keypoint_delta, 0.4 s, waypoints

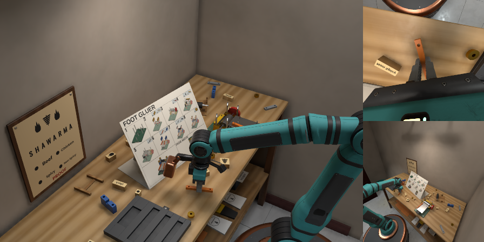R 91 1079 1056, 0 100 0, -16 0 -99, 12. Base. Camera 1110, 1 58 81, 100 -2 0

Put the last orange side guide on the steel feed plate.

R527443547499500487502500511 B500500500
